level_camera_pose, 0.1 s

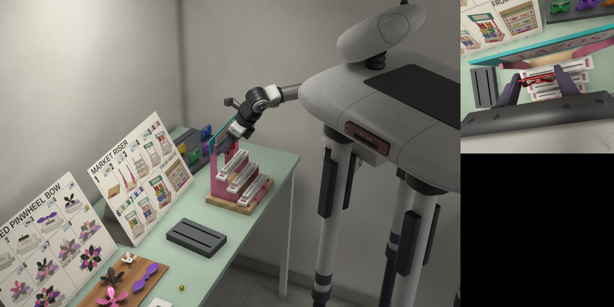R -4 1109 1784, -41 89 20, 45 0 89, 59. Base. Camera 2113, 0 54 84, 100 0 0
R499777696459589520545500589059 B500500500

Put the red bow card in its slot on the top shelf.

R498779696459589520545500590049
